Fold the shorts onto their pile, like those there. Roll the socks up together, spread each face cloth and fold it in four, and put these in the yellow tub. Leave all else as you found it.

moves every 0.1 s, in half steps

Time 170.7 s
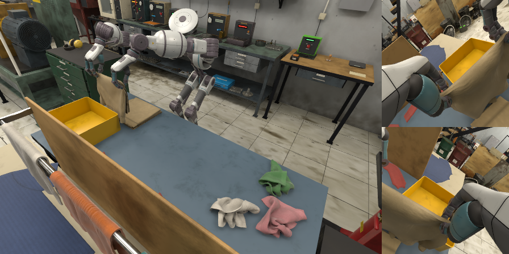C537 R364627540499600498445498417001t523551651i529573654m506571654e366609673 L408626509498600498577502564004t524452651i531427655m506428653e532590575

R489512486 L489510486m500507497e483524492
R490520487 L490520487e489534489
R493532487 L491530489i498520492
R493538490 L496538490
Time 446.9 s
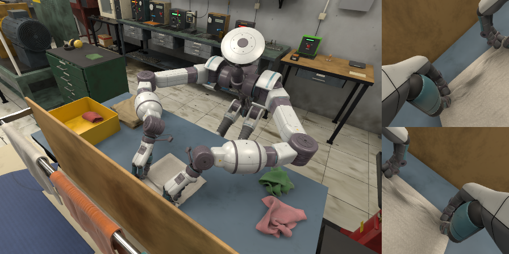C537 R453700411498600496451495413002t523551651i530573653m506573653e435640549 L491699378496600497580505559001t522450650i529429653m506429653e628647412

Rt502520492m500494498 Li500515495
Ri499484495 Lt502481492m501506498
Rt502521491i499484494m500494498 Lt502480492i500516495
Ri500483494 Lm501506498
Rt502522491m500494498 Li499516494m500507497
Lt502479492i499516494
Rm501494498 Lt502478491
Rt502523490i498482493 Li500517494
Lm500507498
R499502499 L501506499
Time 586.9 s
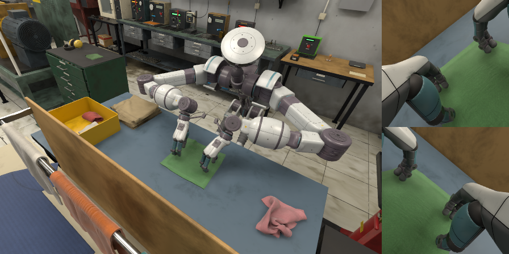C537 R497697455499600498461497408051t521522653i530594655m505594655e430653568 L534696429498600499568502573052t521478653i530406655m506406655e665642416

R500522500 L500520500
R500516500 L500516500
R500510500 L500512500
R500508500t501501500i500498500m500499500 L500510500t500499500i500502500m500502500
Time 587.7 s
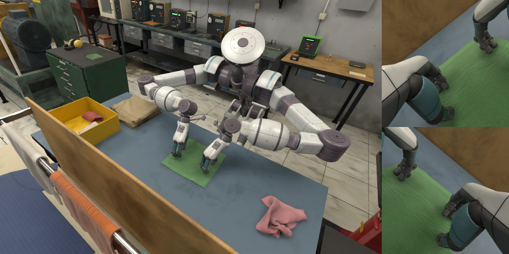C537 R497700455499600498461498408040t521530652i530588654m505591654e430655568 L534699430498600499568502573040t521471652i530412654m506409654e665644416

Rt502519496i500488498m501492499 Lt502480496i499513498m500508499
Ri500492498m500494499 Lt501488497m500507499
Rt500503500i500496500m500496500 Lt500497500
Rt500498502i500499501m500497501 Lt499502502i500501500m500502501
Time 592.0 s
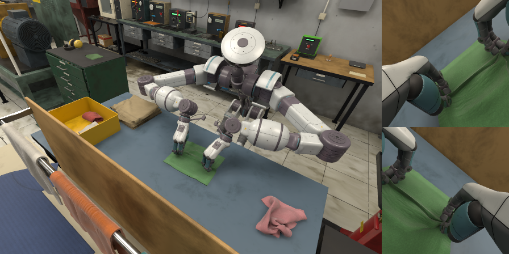C537 R497699455498600495461495408001t523551651i531573654m506572653e430656569 L534699429496600496568505573000t523450651i531428654m506430653e666644417

R500494500 L500492497
R500488500 L501486499
R500482500i498483493m500492497e499482496 L500482500
R500478500 L500478500e499484499
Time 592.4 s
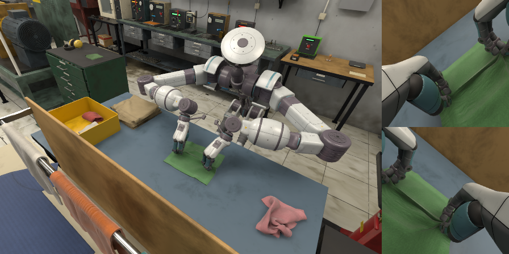C537 R497697455498600496461495408000t523551651i530573654m506571653e430654568 L534696429496600497568505573000t523450651i531428654m506430653e666643417

R499474499 L499476499e496480499
R497472497 L499472496
R496468496i500482493 L497468494
R496466496 L497466494
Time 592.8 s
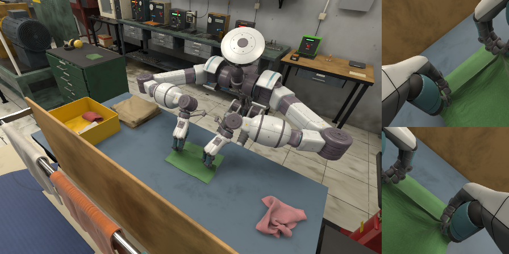C537 R496692454498600496461496408000t522551651i529573654m506570654e430651568 L534691429496600497568505573000t523450651i531428654m506430653e665640416

R497466494 L497466494
R497470494t502522491 L499470496
R497476497 L499476496
R497484497 L497484497
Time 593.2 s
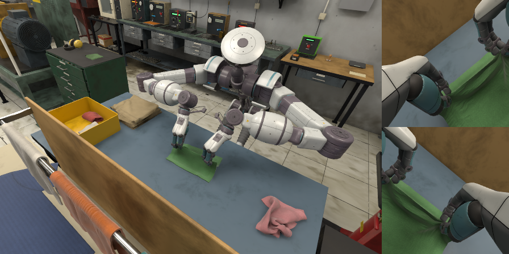C537 R496686453498600496461495408000t522551651i530573654m506571654e429648566 L533685428496600497568505573000t523450651i531428654m506430653e665638416

R499492499m500492496 L499492499
hold
hold
hold
hold
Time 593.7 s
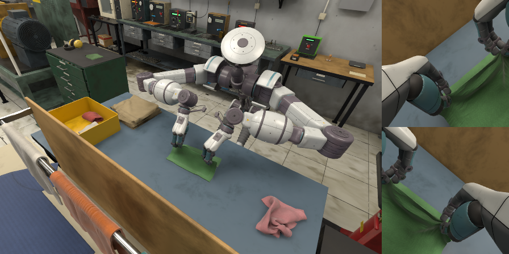C537 R496685453498600496461496408000t522552651i530573654m505570653e430648566 L533684428496600497568505573000t523450651i531428654m506430653e664637416

R497490497 L499492496
R494480494 L496480493
R491466489 L493466487
R490460485e500474492 L489460483e491476497
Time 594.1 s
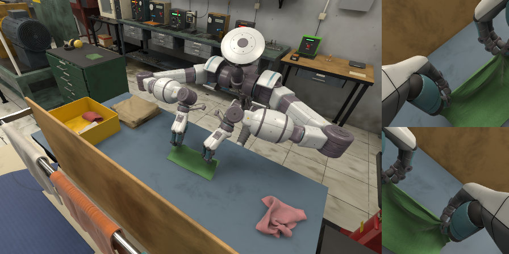C537 R495681452498600496461496408000t522552651i530573654m505570653e430646565 L532680427496600497568505573000t523450651i531428654m506430653e664636416

R487454479 L487456479
R484454476 L486454477
R484458476 L486456475
R483460475 L483460472
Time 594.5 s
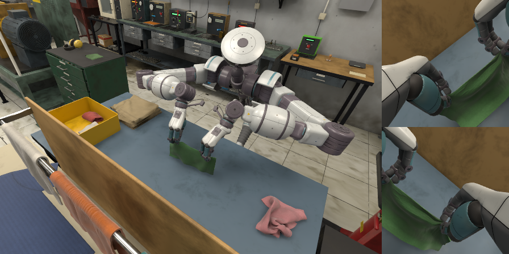C537 R491671447498600496461496408000t522552651i530573654m505570653e430641562 L529670421496600497568505573000t523450651i531428654m506430653e661632415

R481466473 L483468472
R480472472 L483472472
R480476472e503484489 L483476469
R480476469e503484489 L481478468
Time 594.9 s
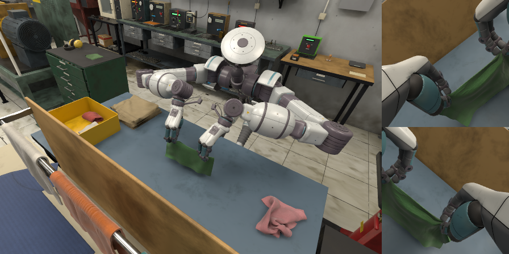C537 R488666442498600496461496408000t522552651i530573654m505570653e431638559 L526665416497600497568505573000t523450651i531428654m506430653e658630415

R479478468e503486489 L480480466
R477482466 L478480465
R476484465 L476484462e479490496
R473484462 L476486462e477486497
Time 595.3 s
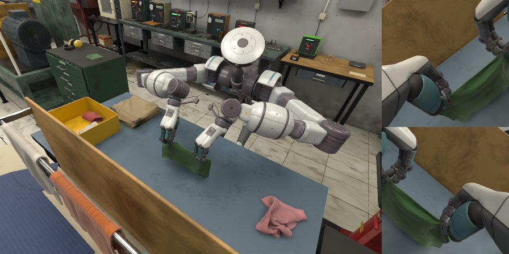C537 R484662435498600496461496408000t522552651i530573654m505570653e432636556 L521661409497600497568505573000t523450651i531428654m506430653e654628414

R471486461 L474488461
R471488461 L476488459
R477496463 L478496462
R479496468 L480498466
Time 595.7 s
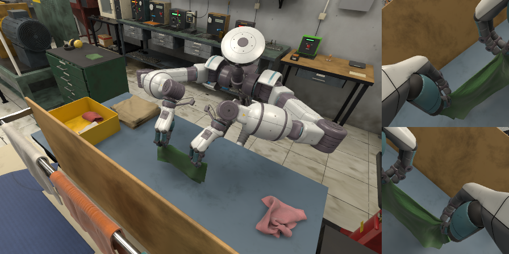C537 R478660426498600497461496408000t522552651i530573654m505570653e434635552 L516659401497600497568504573000t523450651i531428654m506430653e650627413

R483498475 L486498475
R487498485 L490500485
L496500493
hold
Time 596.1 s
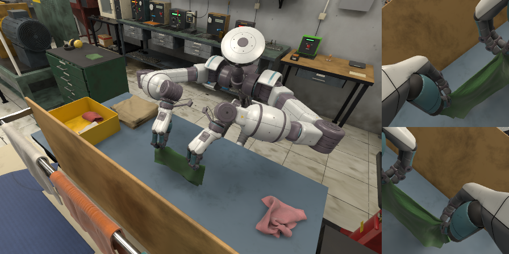C537 R476659424498600496461496408000t522552651i530573654m505570653e434635550 L514659398497600497568505573000t523450651i531428654m506430653e647627413

L500500500
hold
hold
hold
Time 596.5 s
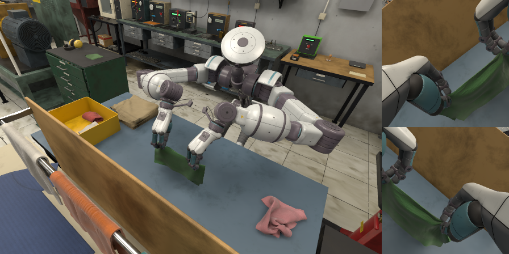C537 R476659424498600496461496408000t522552651i530573654m505570653e434635550 L513659398496600497568505573000t523450651i531428654m506430653e647627413

hold
hold
hold
hold
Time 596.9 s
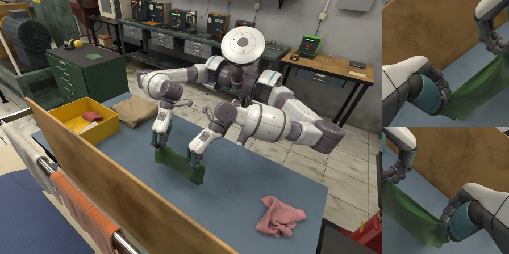C537 R476659424498600496461496408000t522552651i530573654m505570653e434635550 L513659398496600497568505573000t523450651i531428654m506430653e647627413

hold
hold
hold
hold
hold
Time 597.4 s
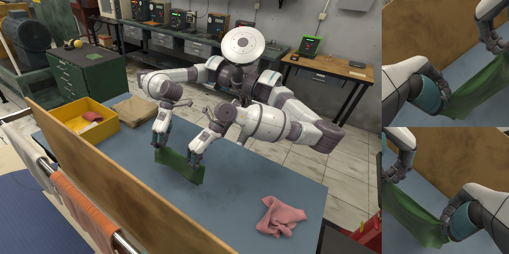C537 R476659424498600496461496408000t522552651i530573654m505570653e434635550 L513659398496600497568505573000t523450651i531428654m506430653e647627413

hold
hold
hold
R500514503493500501500 L503514503497500503500
R503526506487500504500 L506526506493500507500
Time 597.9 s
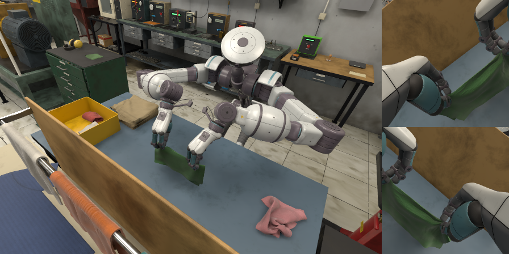C537 R476660424498600495461494408000t522552651i530573654m505570653e434636550 L513659398496600496568506573000t523450651i531428654m506430653e648628413

R506536514485500507500 L510536513487500510500
R513534524485500507500e486522537 L517534522485500513500e541518507
R529532545486500506500e485520544 L531532545489500511500
R542528566489500506500e485520547 L543528565492500509500
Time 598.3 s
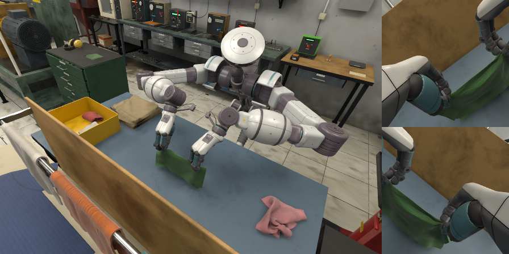C537 R478666426494599486461484409000t522552651i530573654m505570653e432641557 L515665401489599488567516572000t523450651i531428654m506430653e655632414

R550534577e488522544 L550534577
R549548576e489524543 L550546577499500501500
R544564569e493530535 L544560569500500500500
R539576560e496536530 L540574562
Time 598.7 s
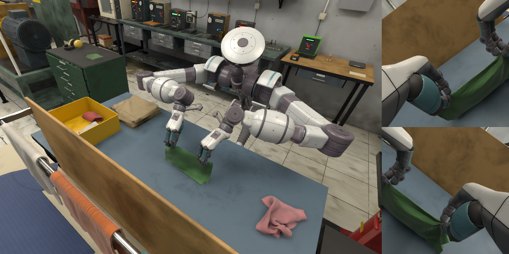C537 R488675442492598481462479410000t522552651i530573654m505570653e429646566 L526674417485598485567521572000t523450651i531428654m506430653e664636416

R534584553e496544530 L536584555
R530582546e499544527 L532584548
R526574539e502536518 L526574539503500497500
R521562532504500499500e502528513 L521560532504500496500
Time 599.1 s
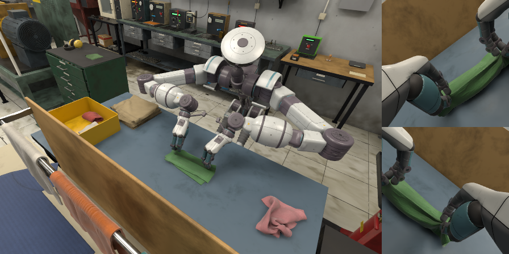C537 R495691452492598481462480410000t522552651i530573654m505570653e429654571 L532690427486598485567520572000t523450651i531428654m506430653e668643417

R514544523506500497500e501516507 L514540523504500496500
R509528514506500497500 L509528514
R503512508 L504514507503500497500
R500504503
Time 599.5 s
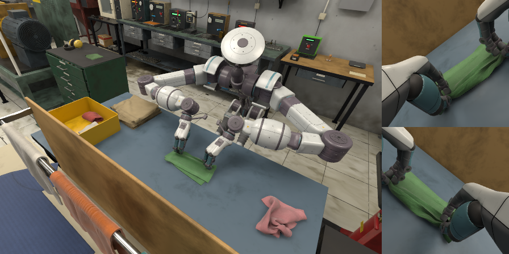C537 R497698456493599484462483409000t522552651i530573654m505570653e429657572 L535697430488599487567517572000t523450651i531428654m506430653e669645418

hold
hold
hold
R499492499503500500500 L499492499
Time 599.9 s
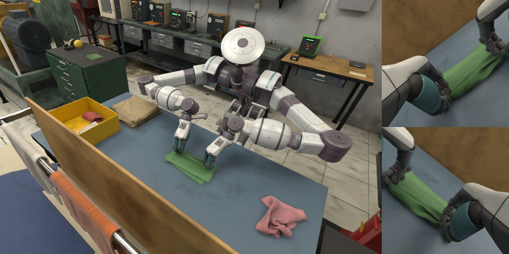C537 R497698456494599484462483409000t522552651i530573654m505570653e429657572 L535697430489599488567516572000t523450651i531428654m506430653e669645418

R497482497504500499500 L499484496501500499500
R496472493506500497500 L496472493504500496500
R494464492506500497500 L494466492506500494500
R494456492506500497500 L493456490506500494500
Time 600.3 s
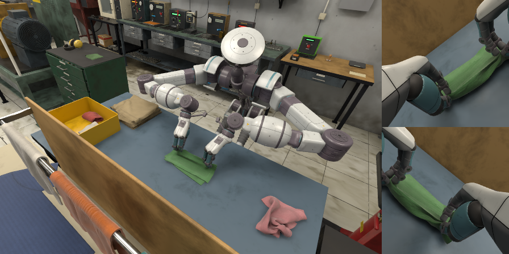C537 R496692455495599488461487409000t522552651i530573654m505570653e429654570 L534691429491599491567513573000t523450651i531428654m506430653e667643417

R494452492506500497500 L496454490506500494500
R496452490508500497500e500464483 L496450490506500494500e491468494
R496452490508500497500 L494452492506500494500e491470494
R494448492508500497500 L494450492506500494500m500507497e487466496
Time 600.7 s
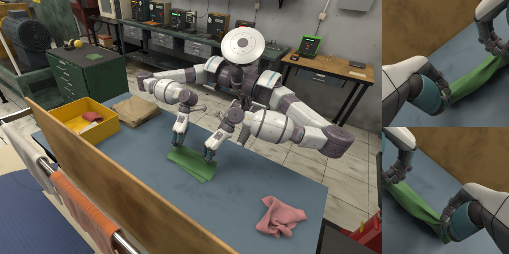C537 R496682453497600493461493408000t522552651i530573654m505570653e429648567 L533681427495600494568508573000t523450651i531428654m506430653e665637416

R494450494506500497500 L496450493506500494500
R494446494506500497500 L496446493506500494500
R497448494506500497500 L496448493506500494500t501477491
R497446494507500499500 L496448493504500496500
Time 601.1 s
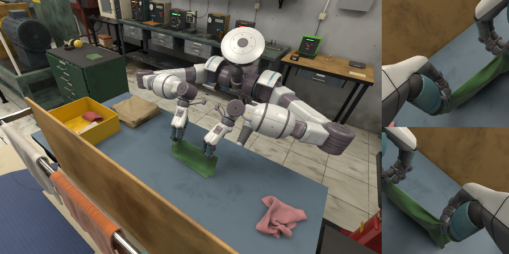C537 R495673452499600497461497408000t522552651i530573654m505570653e430642564 L532672427498600498568503573000t523450651i531428654m506431653e663632416

R497448494507500499500 L496448493504500496500i498519493
R497452494506500497500e504470484 L497452494504500496500
R496458496506500497500e503470489 L497458497504500496500m500508497e490476499
R497470497 L500470497503500497500t502476490i499520492e494480500
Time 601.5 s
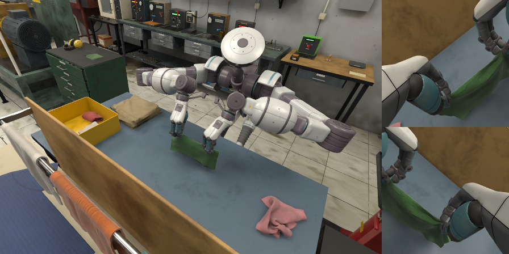C537 R494663451501600502461502408000t522551651i530573654m505570653e430636561 L532662426501600501568498573000t523450652i530429655m505431653e660628415

R499478499i499482493 L499478499
R500490500 L500490497501500499500
hold
hold
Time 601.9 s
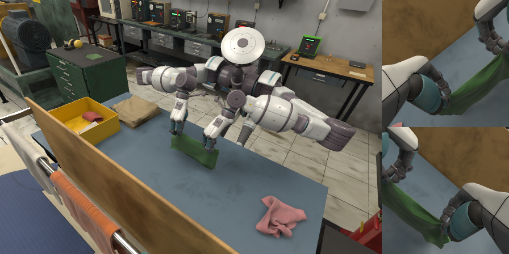C537 R494661451501600502461502408000t522551651i529573654m505570653e430635560 L531660425502600502568497573000t523450652i530429655m505431654e659626415

hold
hold
hold
hold
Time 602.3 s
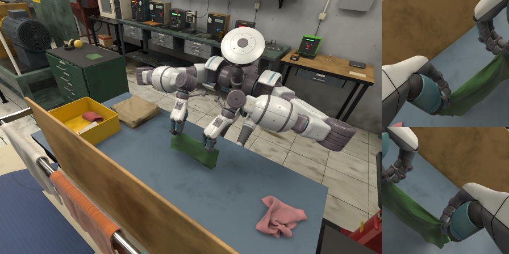C537 R494661451501600502461502408000t522551651i529573654m505570653e430635560 L531660425502600502568497573000t523450652i530429655m505431654e659626415

hold
hold
hold
hold
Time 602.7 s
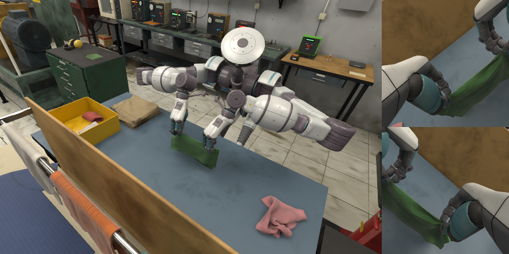C537 R494661451501600502461502408000t522551651i529573654m505570653e430635560 L531660425502600502568497573000t523450652i530429655m505431654e659626415

hold
hold
hold
hold
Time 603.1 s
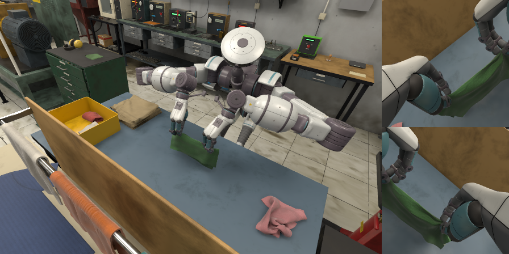C537 R494661451501600502461502408000t522551651i529573654m505570653e430635560 L531660425502600502568497573000t523450652i530429655m505431654e659626415

hold
hold
hold
hold
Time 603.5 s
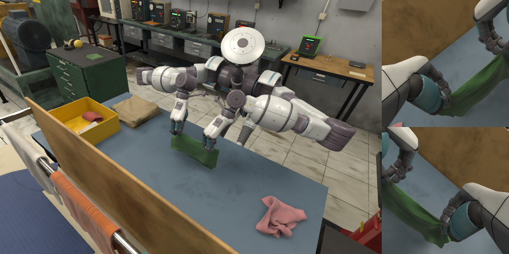C537 R494661451501600502461502408000t522551651i529573654m505570653e430635560 L531660425502600502568497573000t523450652i530429655m505431654e659626415

hold
R494514494 L497514494
R489528483 L490528485
R474536463 L477536463
R463532444 L464532442e482516493
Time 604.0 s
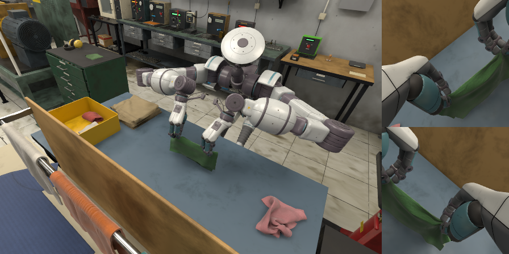C537 R492665448501600502461502408000t522551651i529573654m505570653e431637560 L529664422502600502568497573000t523450652i530429655m505431654e658628415

R454528433e507512479 L458528431499500501500e476512493
R454526433496502501500e508510480 L458526431496500504500e476512493
R466524449492500503500 L468526449494500506500e487518496
R479532470490500504500 L481532470493500507500e499522499
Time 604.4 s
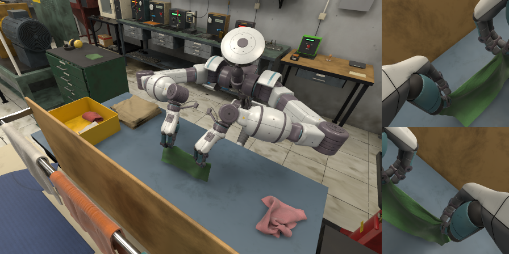C537 R484670435501600501461501408000t522551651i529573654m505570653e432640555 L521669410500600501568499573000t523450652i531429655m505431654e653631413

R490538490490500504500 L493538487492500506500e511522500
R497536500 L501538499493500504500e511518503
R501540507496500501500 L504540504e513518501
R503534506 L504534504e513514501
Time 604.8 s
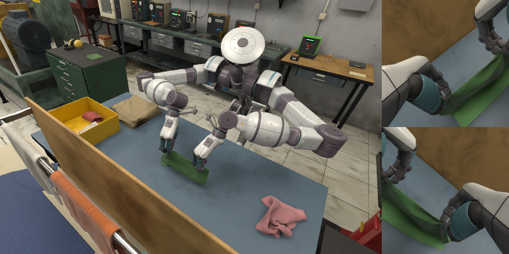C537 R483676434499600497461497408000t522551651i529573654m505570653e432644557 L520675408498600497568503573000t523450652i531429655m505431654e655634414

R501528504 L504526504499500501500
hold
hold
hold
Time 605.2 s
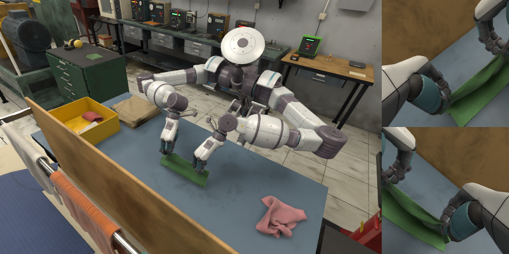C537 R483680434499600496461496408000t522551651i529573654m505570653e432646558 L521679409497600497568505573000t523450652i531429655m505431654e655636414

hold
R499500501
R499502499 L499502496501500499500
R494504492503500500500 L496504490503500497500
R489508483506500500500 L490508482504500496500
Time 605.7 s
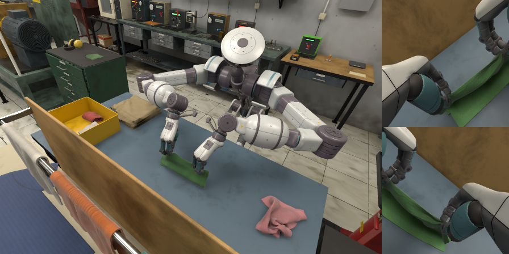C537 R483681434499600496461496408000t522551651i529573654m505570653e432646558 L520679408497600498568503573000t523450652i531429655m505431654e655636414

R483512475508500497500 L484514473506500494500
R479516470510500496500 L480518469507500493500
R474520466510502496500 L479522468507500493500
R477522466508502497500 L479524468507500493500
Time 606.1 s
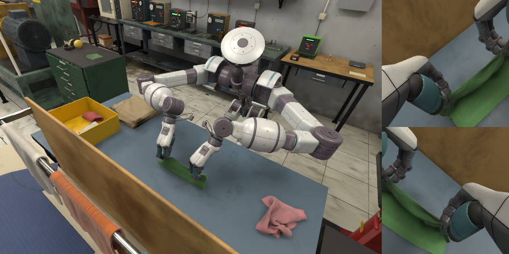C537 R480684429501600503461503408000t522551651i529573654m505570653e433647553 L517683403502600502568497573000t523450652i531429655m505431654e649637413

R479524468508500497500e510500476 L481524468506500494500e472502495
R479524470508500497500 L481526468506500494500e473500496
R479526470506500497500i500482493 L481528470506500494500
R480530472506500497500 L483530472506500494500
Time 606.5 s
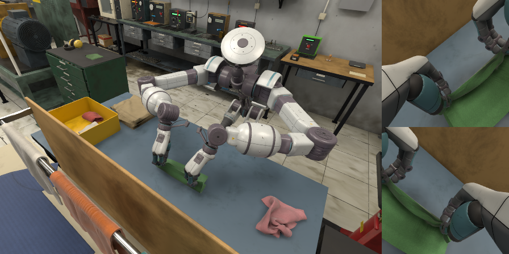C537 R476688423504600509461509408000t522551651i530572654m505570653e436647547 L513688397506600507568491573000t523450652i531429655m505431654e643637412

R481532473506500497500 L484532473504500496500
R484530476504500499500t502523490 L486530475503500497500
R486526480m501493497 L488526477
R487524485 L490522482
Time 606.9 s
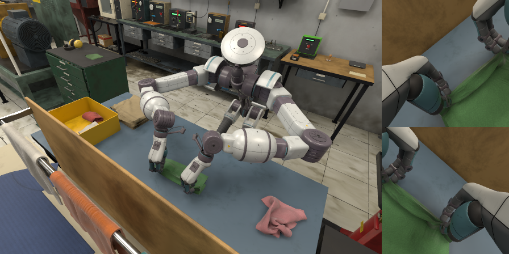C537 R473694418506599512461513409000t523551651i530572654m505569653e438650544 L510693392509599510567487573000t523451652i531429655m505432654e639640411

R489518486 L491518486
R491514489 L494516489
R493510493 L497510492
R494508497 L499508493
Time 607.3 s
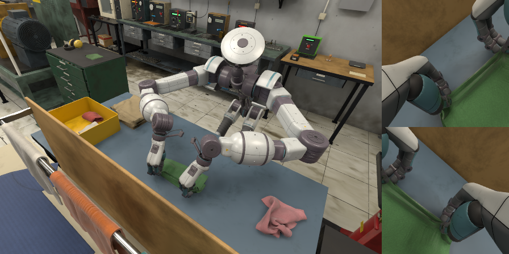C537 R471697415505599512461513409000t523551651i531572654m506569653e438651542 L508696390509599510568487573000t523451652i531429655m505431654e637642411

R496506499
hold
hold
hold
R497504500499500501500t502520492i499484494 L500502497499500501500t501478491i499518493m501507497
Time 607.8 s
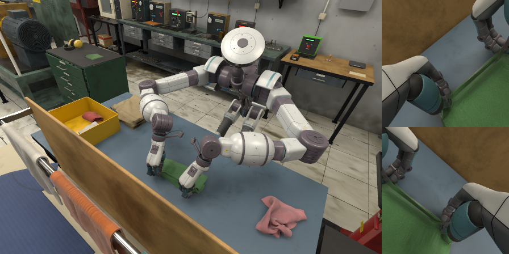C537 R471697415505599511461512409000t523551651i531572654m506569653e438651542 L508696390508599510568487573000t523451652i531429655m505431654e637642411

R497504497494500503500t501518493i499485495m501495498 L499500496496500504500t501481493i499516495m501506498
R497502497490500504500t500512496i499489497m501497499 L497500494492500506500t500487495i499512496m501503498
R496500496489500506500t499501499i499496499m500501500 L497500494489500509500t499497499i499504498m500499500
R496500496489500506500t499490501i499504500m500507501e494500514 L496502496489500509500t498507501i499496500m500493501
